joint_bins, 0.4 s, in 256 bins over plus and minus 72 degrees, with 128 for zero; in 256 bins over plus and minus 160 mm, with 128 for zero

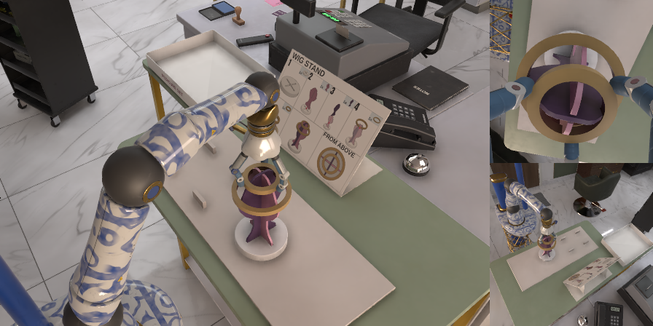R joints 8 20 23 81 -8 80 31, 524 77 263, 1 0 -100, 96 -27 1, 89, tips 0 -51 146, 45 26 147, -47 27 146. Torso joints 571. Base. Camera 76 -510 1045, 40 58 -71, 81 -58 -2

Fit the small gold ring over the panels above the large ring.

127 127 128 122 128 134 128 171 128 125 128 131 130 127 125 130 127 128 128 128 128
